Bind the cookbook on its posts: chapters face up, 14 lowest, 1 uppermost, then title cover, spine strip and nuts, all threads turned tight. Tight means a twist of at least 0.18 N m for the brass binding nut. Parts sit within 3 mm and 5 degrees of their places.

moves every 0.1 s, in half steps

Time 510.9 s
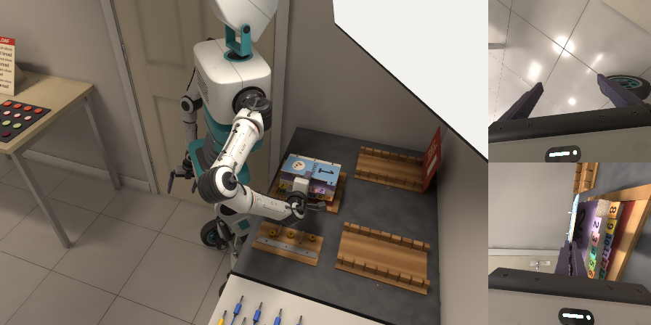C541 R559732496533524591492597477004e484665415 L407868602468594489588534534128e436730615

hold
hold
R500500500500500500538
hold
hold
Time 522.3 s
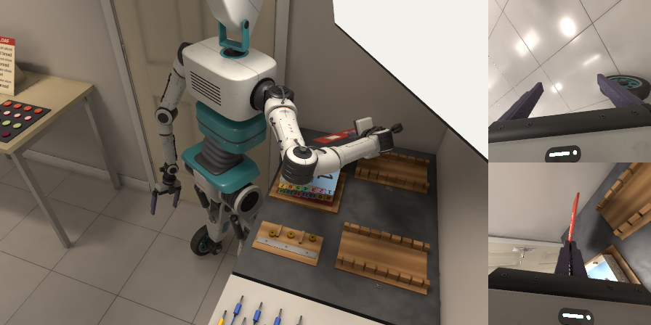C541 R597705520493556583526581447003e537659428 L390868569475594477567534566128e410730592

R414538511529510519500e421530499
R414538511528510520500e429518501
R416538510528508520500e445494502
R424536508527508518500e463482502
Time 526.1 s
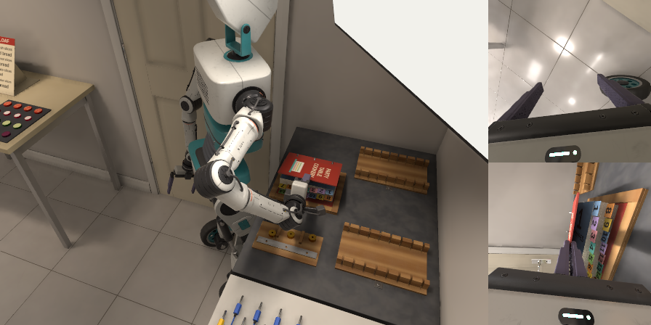C541 R556730490533524591492597477003e482660416 L407868601468594489588534535128e435729615

R500500500500500500540
R500498500500500500540
R500498500500500500521
hold
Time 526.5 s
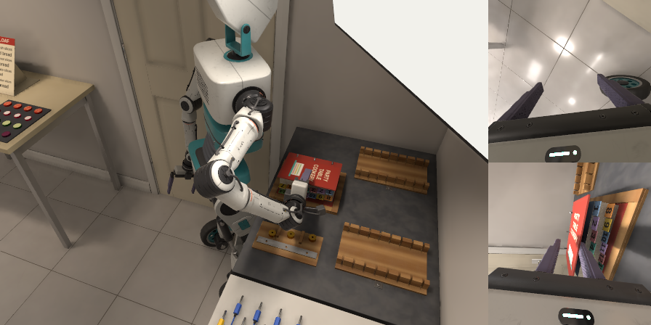C541 R556729490533524591492597477043e482660416 L407868601468594489588534535128e435729615

hold
hold
hold
hold
hold
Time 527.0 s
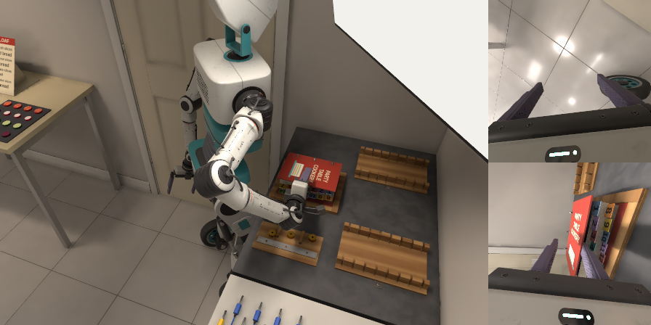C541 R556729490533524591492597477054e482660416 L407868601468594488588534535128e435729615

R498500496
R494500483
R489496470500500500491
R487478460e493462504
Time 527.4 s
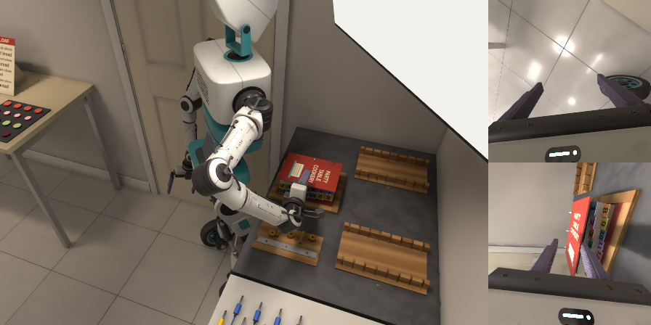C541 R555729485533524591492597477054e481659417 L407868601468594489588534535128e435729615

R485458456500500500482e502438504
R488450466e501434506
R491454478e502444508
R495472489e503468505
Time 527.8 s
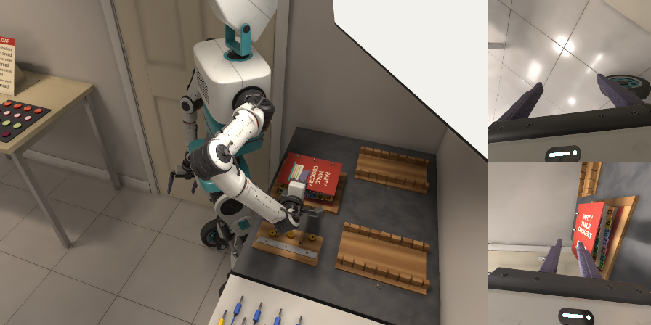C541 R552719478533525591492597477036e481646418 L407868601468594488588534535128e436730614

hold
hold
R502500499
B499500499
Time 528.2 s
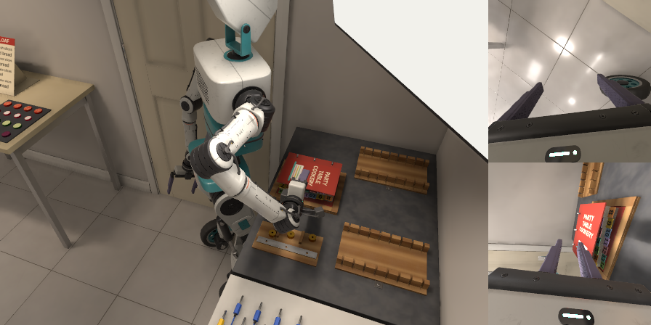C541 R552718478533524591492597477036e481645418 L407868601468594488588534535128e436729614

R500500500 B494500492
B484500477
B472501461
B463502448
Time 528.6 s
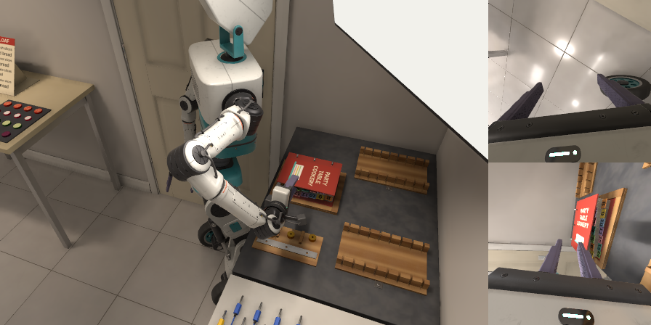C541 R539718470540524588490597478036e467645416 L405868604467594491590534527128e434729615

R495500498 L501500502 B456502438
R497500499 B452503433
B452503432
L500502500 B454503435
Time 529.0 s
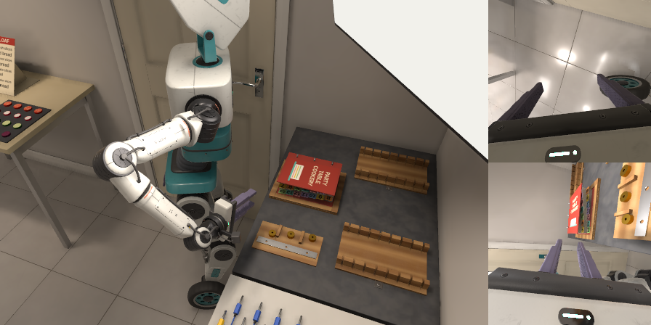C541 R507718455556524580486597480036e423645416 L400868612466594497594534510128e430729618

B459502442
B467502453
B478501467
B489501483
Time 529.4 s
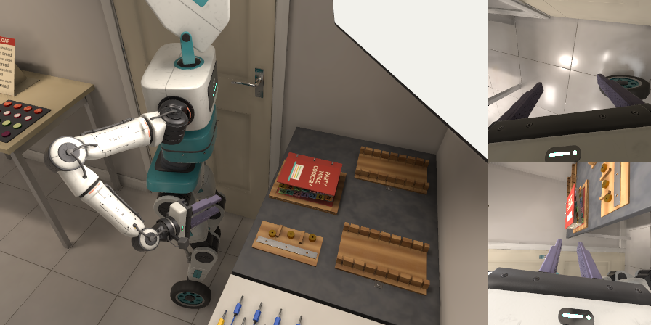C541 R478718448567524570484597483036e390645422 L396868619467594502594534496128e428729620

R507500501 L497498499
hold
L500500500
hold
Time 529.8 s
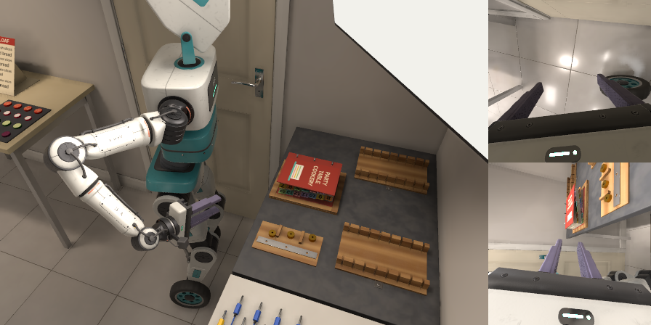C541 R479718448567524570483597483036e389645422 L397868619466594502594534496128e428729620

hold
hold
R525502497491498504500
R554506491483494511500
R573508489477492516500
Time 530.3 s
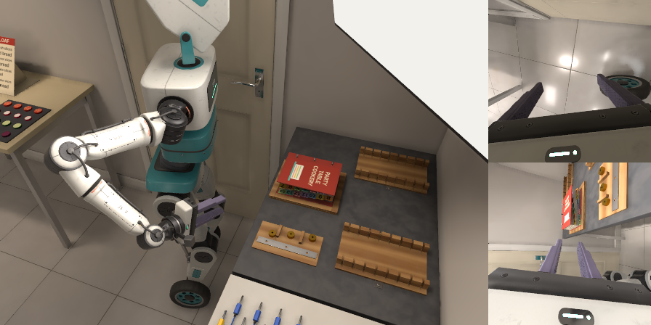C541 R484719447565531570480595476036e393643419 L396868619466594502594534496128e428729620

R580512485473492518500
R579514483470492517500
R574516483469492518500
R568518484469492518500
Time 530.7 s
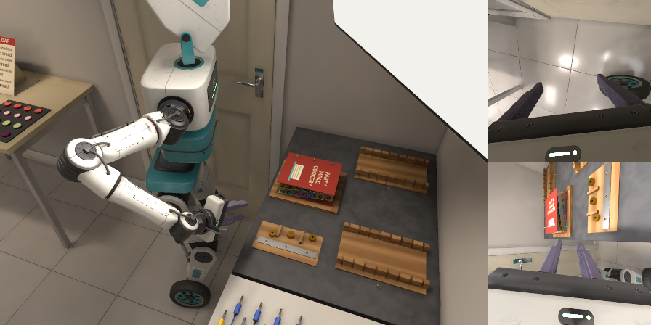C541 R501722443554554565470584454036e407638410 L396868619466594502594534496128e428729620

R562520485470492517500
R556524486470492517500
R549526487470492517500
R541528489470492517500e566500481
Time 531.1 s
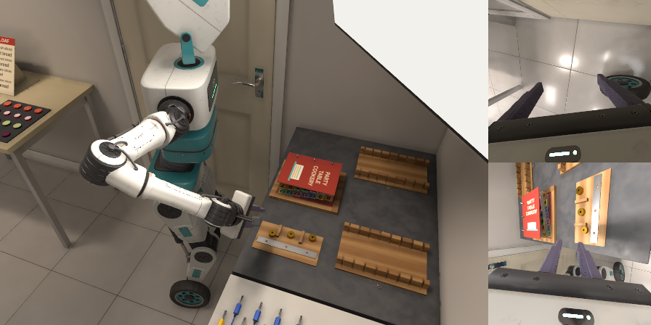C541 R513727441540574553464567435036e423635404 L396868619466594502594534496128e428729620

R537530489471492519500
R536532487471492519500
R534532488470490517500
R533530490470490517500
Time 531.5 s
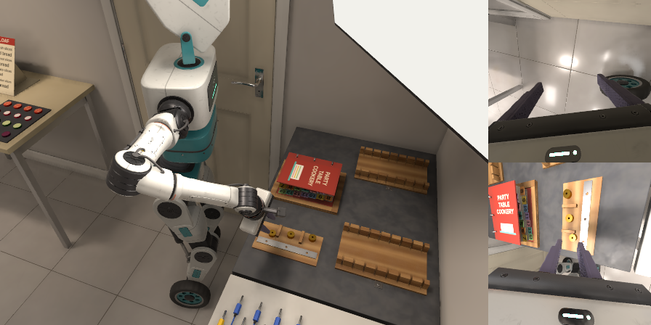C541 R521734438525589538461545420036e438641399 L396868619466594502594534496128e428729620

R532526489471492514500
R530522483475494512500
R527518482480496510500
R522516487482498509500
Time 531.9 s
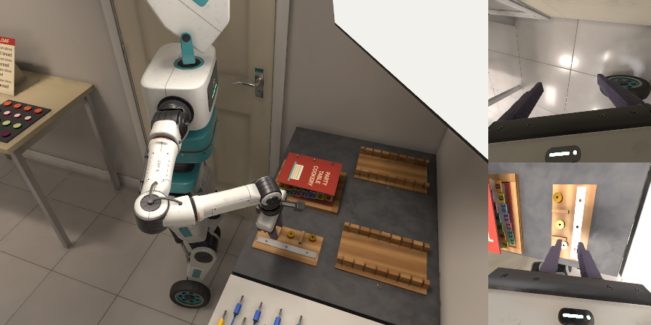C541 R526739436515596524462528412036e446674398 L396868619466594502594534496128e428729620

R524516490478494511500
R530522488473492513500
R530530489474492515500
R523540493479494512500
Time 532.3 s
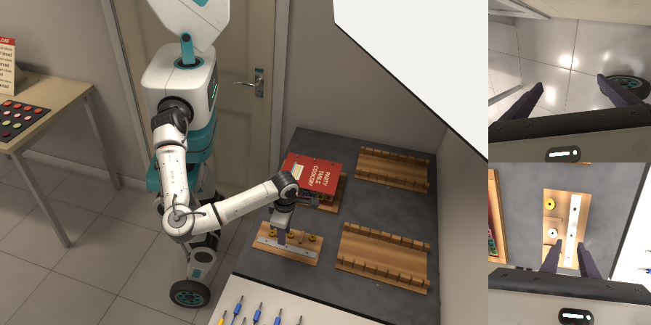C541 R533745433503600506464506407036e461690404 L396868619466594502594534496128e428729620

R513540496487496506500
R505524497
hold
hold
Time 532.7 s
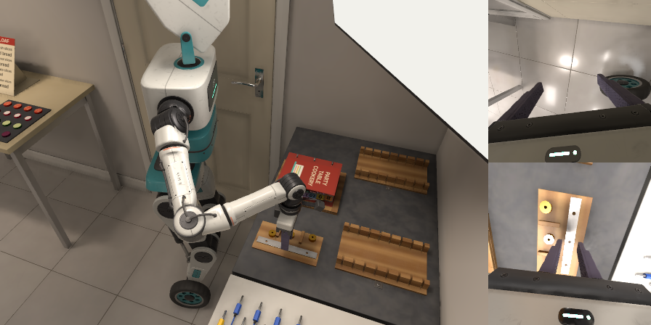C541 R535751432500600500466500406036e465693407 L396868619466594502594534496128e428729620

hold
R499512503
R499524503
R499530503
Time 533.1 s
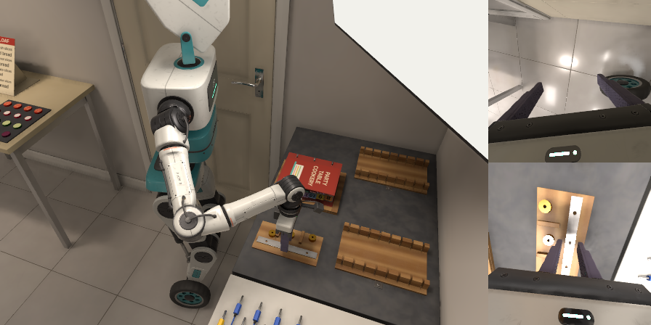C541 R534754433500600500466500406036e464694407 L396868619466594502594534496128e428729620

R501526502
R500514500
R498504501
hold
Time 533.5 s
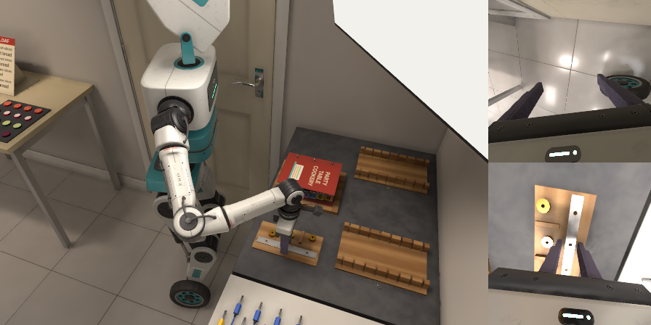C541 R534757433500600500466500406036e464695407 L396868619466594502594534496128e428729620

R500500500500498500464
hold
hold
hold
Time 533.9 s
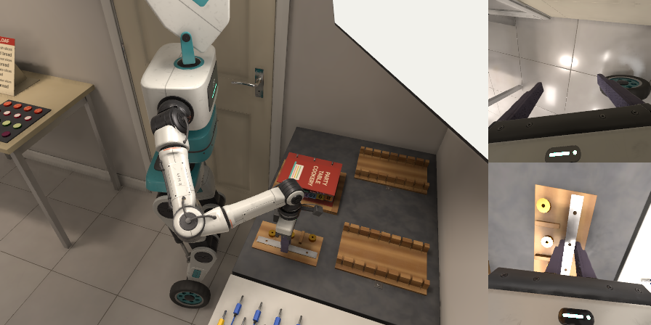C541 R534757433500600500467500406023e464695407 L396868619466594502594534496128e428729620

R500496500
R501472502
R501442502
R500418500
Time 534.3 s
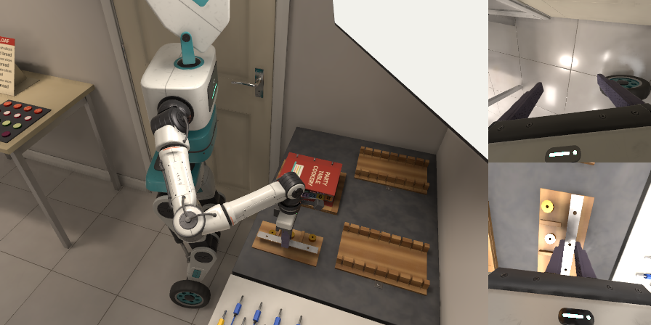C541 R534748433501600500467500406023e464693407 L396868619466594502594534496128e428729620

R502406504e522462489
R509406522e537452493
R515418544e550454502
R524444566e560466513
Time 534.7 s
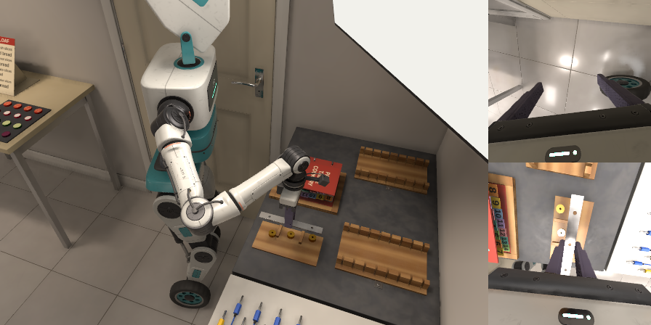C541 R536731438500600500467500406023e472684405 L396868619466594502594534496128e428729620

R533472584e570472524
R535490594e571478532
R536498596e569476535
R536500596e570474542
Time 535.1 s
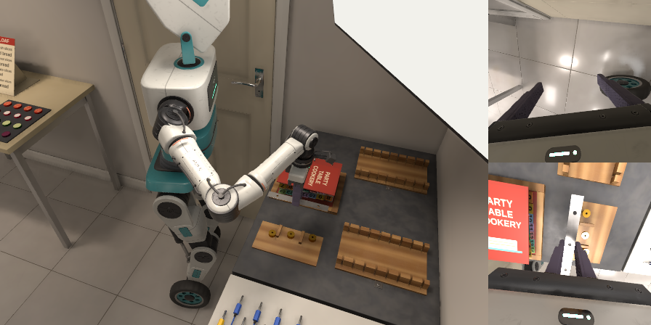C541 R545727460500600500467499406023e487679412 L396868619466594502594534496128e428729620

R536500596e568474547
R536500596e568478556
R536500596e561492561
R534500597e559502569
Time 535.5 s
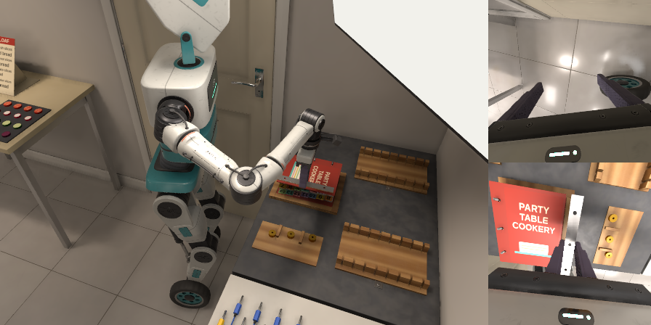C541 R552727481500600500467500406023e502674424 L396868619466594502594534496128e428729620

R535500594e554502574
R535500594
R536500596
R536500596
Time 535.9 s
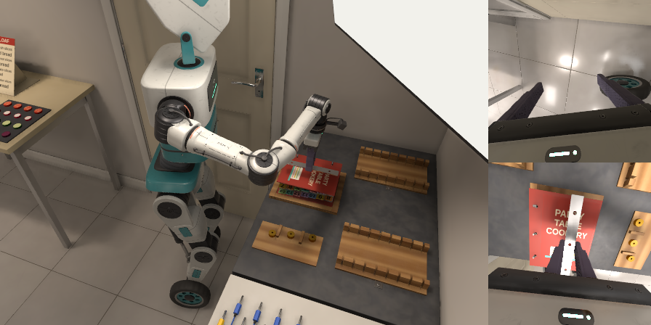C541 R560727503499600500467500406023e514674442 L396868619466594502594534496128e428729620

R533502591
R526514572
R517524548
R509518522
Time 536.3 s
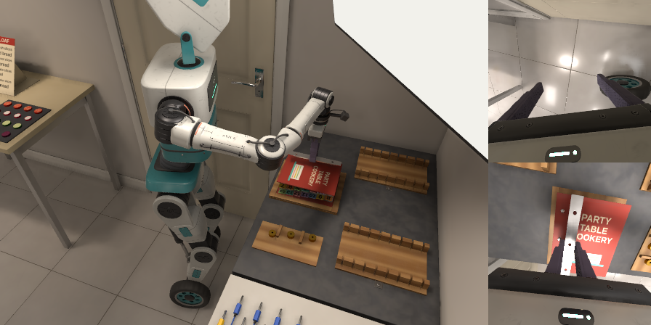C541 R565731516500600500467500406023e519674458 L396868619466594502594534496128e428729620

hold
R500500500
hold
R501500502
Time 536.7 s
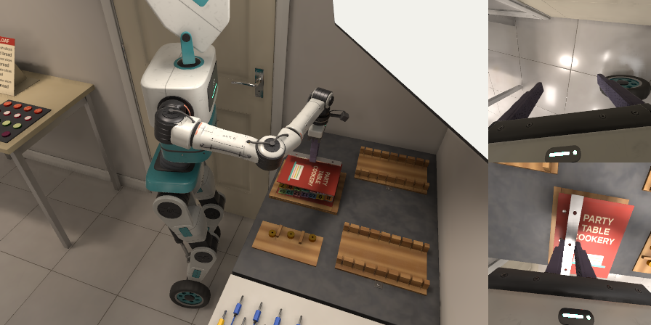C541 R565731517500600500467500406023e519674458 L396868619466594502594534496128e428729620

R505502515
R511506530
R510512529
R506518517
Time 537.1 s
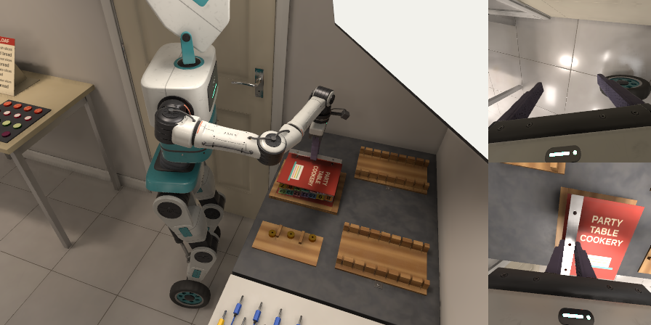C541 R567733522500600500467500406023e520674463 L396868619466594502594534496128e428729620

R504520507500502500500
R502520504
R500518500
R497516499
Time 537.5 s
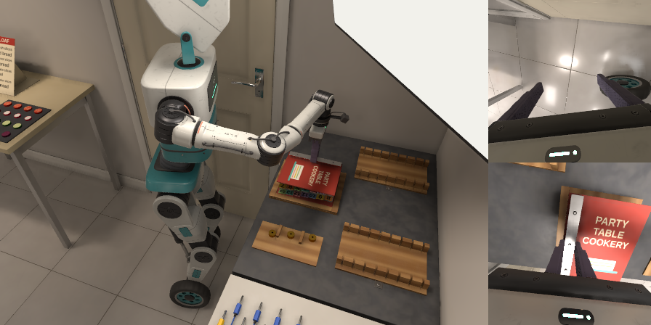C541 R567737522500600500466500406023e520676465 L396868619466594502594534496128e428729620

R500510500
R500504500
hold
hold
R500498500500500500515
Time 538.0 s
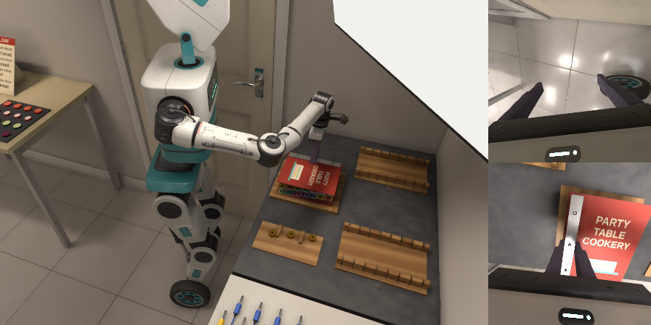C541 R567738522500600500466500406023e520677465 L396868619466594502594534496128e428729620

hold
hold
hold
hold
hold
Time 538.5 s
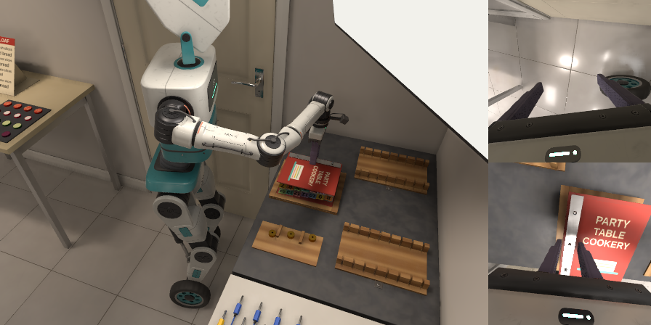C541 R567738522500600500466500406038e520677465 L396868619466594502594534496128e428729620

R500496500
R500470500500498500500
R497446495500494500500
R492454475500474500500
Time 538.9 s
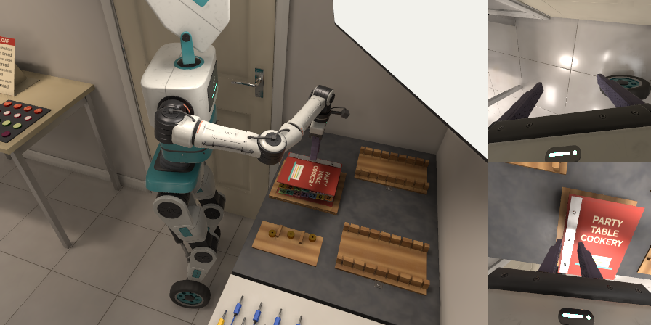C541 R567730521500600500471500404038e520674464 L396868619466594502594534496128e428729620

R484478454500452500500
R475494432500432500500
R471498418500416500500
R467500409499404503500
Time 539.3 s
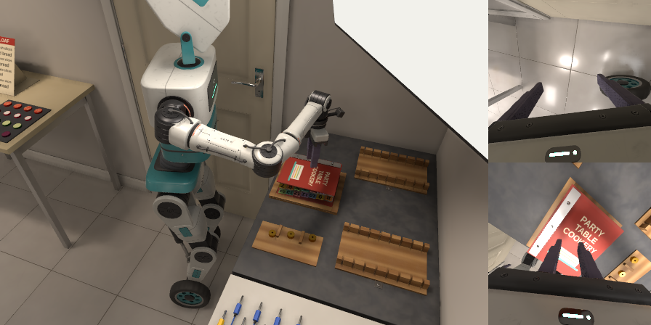C541 R561729506501600500526500403038e517673449 L396868619466594502594534496128e428729620

R467502405499398503500
R465502401501396502500
R465500401500396500500
R465500401498394501500
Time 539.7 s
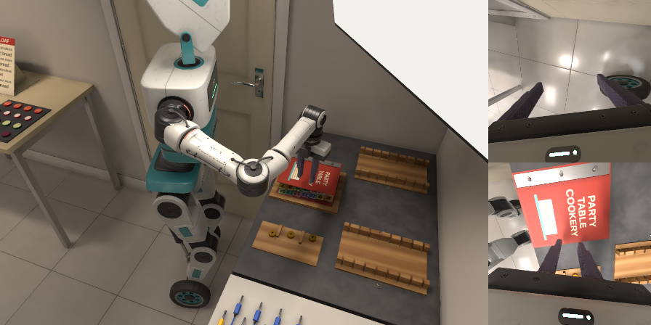C541 R555729487501600501581500442038e507672429 L396868619466594502594534496128e428729620

R466500403498394501500
R466500403499394503500
R466500403499396503500
R467500405498398501500
